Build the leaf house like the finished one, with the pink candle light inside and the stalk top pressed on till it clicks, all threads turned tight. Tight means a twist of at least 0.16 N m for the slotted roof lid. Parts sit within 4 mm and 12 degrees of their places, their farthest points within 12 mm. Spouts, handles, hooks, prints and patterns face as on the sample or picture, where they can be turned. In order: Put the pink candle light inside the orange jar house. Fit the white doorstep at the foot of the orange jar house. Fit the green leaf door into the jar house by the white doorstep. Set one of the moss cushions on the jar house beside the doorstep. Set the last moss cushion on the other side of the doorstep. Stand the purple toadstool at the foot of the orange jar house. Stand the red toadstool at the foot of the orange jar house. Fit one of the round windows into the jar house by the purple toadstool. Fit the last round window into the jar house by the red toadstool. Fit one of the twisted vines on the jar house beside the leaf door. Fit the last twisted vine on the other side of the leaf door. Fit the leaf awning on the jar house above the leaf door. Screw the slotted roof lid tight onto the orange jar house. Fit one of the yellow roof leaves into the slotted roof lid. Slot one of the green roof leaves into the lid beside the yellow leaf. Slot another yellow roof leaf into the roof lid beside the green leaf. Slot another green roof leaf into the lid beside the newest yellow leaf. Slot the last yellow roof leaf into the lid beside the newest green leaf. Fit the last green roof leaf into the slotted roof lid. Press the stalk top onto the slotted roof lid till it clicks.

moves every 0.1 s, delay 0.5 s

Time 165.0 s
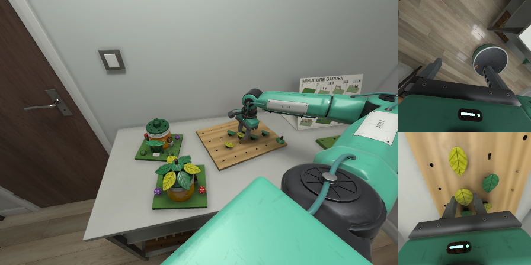C543 R553632389499600501451499587040e625562330 L353577213501600499580500561110e383526125 E462542

R445481499500466500500e457500533
R444481500500465500500
R444481500500465500500
R444482499500466501500
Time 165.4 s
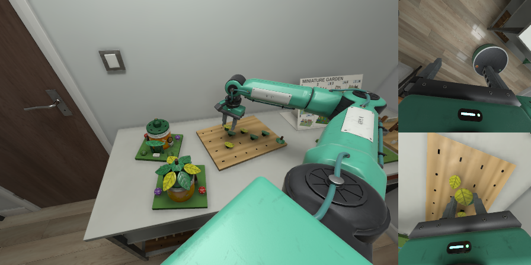C543 R530620389499600500415499553040e612565344 L353578213501600499580500561110e383527125 E462542

R444482499500466501500
R444482500500465501500
R444482500500465500500
R444482500501465500500
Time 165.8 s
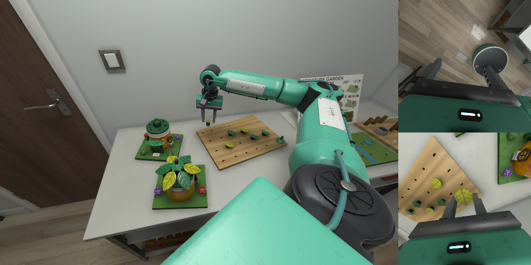C543 R505611390500600500400500502040e592564358 L353577213501600499580500561110e383526125 E462542

R444482500501465501500
R445484499500466501500
R445489499500466501500e445489501
R446495500501466501500e445491498
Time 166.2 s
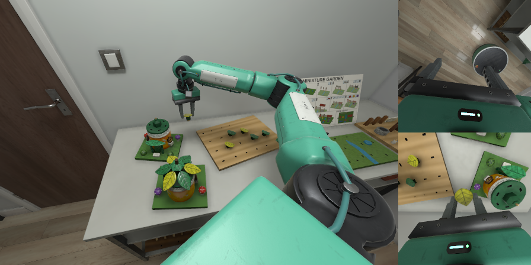C543 R480603390500600499413500451040e569563367 L353577213501600499580500561110e384526125 E462542

R451507500501469501500
R458519500500473501500
R473527501500482501500
R488529501501491501500
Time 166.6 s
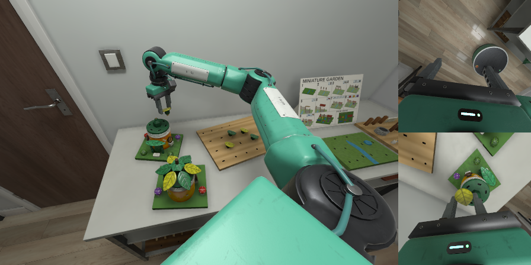C543 R455596390500600499450499414040e544558369 L354577213501600499580500561110e384526125 E462542

R498523500
R501515499500499500500
R502506500
hold
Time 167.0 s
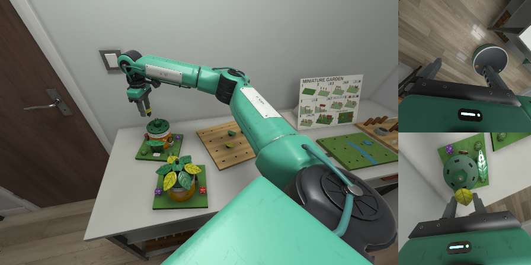C543 R436603390500600500487500401040e527561368 L354578213501600499580500561110e384526125 E462542

hold
hold
hold
hold
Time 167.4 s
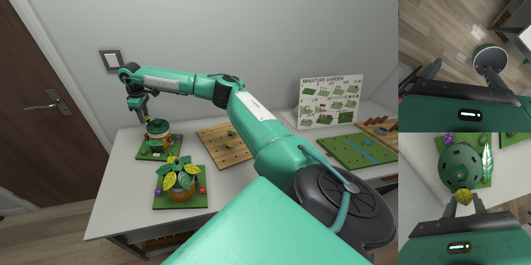C543 R435611390500600500490500401040e526564367 L354577213501600499580500561110e384526125 E462542

R502500500
R503500500
hold
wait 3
R501501500
